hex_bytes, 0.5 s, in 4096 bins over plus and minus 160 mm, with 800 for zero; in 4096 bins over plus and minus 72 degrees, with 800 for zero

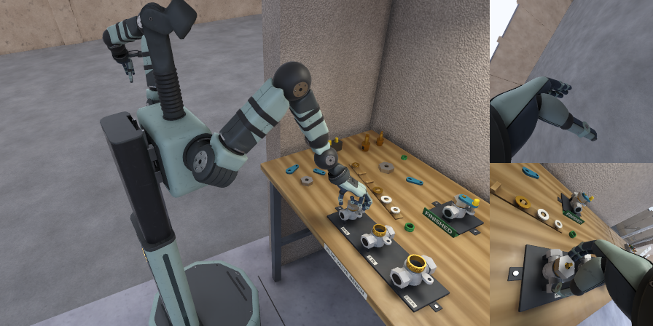R 302 732 762, 0 100 -1, 95 0 -31, 58, tips 12 4 104, 20 75 105, 5 74 105, -8 34 55. L -549 491 1412, -1 100 2, 23 2 -97, 81, tips 13 10 103, 18 -89 104, 3 -89 105, -11 -90 102. Base. Camera 810, -4 58 81, 100 7 0

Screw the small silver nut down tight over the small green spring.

80C7EF82880B80625D48E8008008008008008008008008008008008008038097FB800800800000800800800800800800800800800800800800800800800
